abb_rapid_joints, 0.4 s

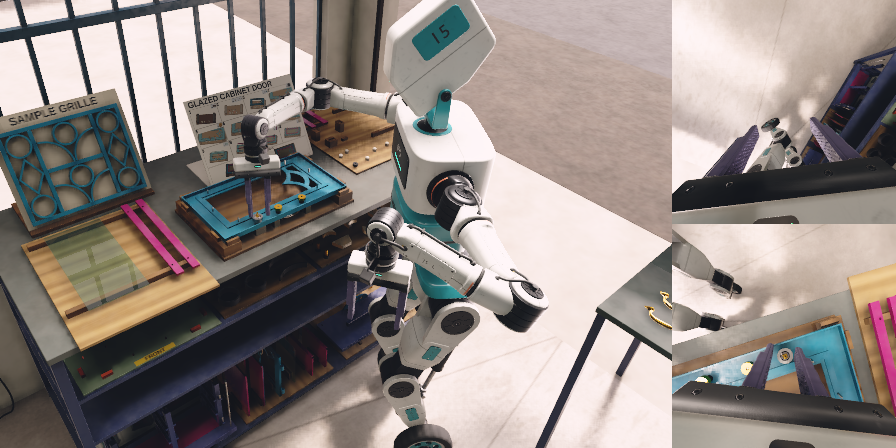R joints 91 27 -89 81 98 -83 -46, 526 -86 95, -1 19 -98, 99 15 2, 39. L joints 101 102 -79 131 103 -108 -79, 260 419 169, 0 0 -100, 94 -35 0, 95. Torso joints 371. Base. Camera 465 1294 1123, -10 -78 -61, -100 9 4
T_ROB_R: MoveAbsJ [90.7,27.3,-88.6,80.7,97.5,-83.1,-45.6], vmax, fine, tool0;
T_ROB_R: g_MoveTo 38.7;
T_ROB_L: MoveAbsJ [101.4,101.5,-79.1,130.8,103.1,-108.2,-79.3], vmax, fine, tool0;
T_ROB_L: g_MoveTo 94.8;
Set_torso [370.8];
Set_base [0.0,0.0,0.0];

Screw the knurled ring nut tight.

T_ROB_R: MoveAbsJ [91.1,22.2,-88.5,73.4,98.2,-89.9,-87.7], vmax, fine, tool0;
T_ROB_L: MoveAbsJ [99.4,101.4,-76.8,130.5,103.6,-108.2,-79.3], vmax, fine, tool0;
Set_torso [368.3];
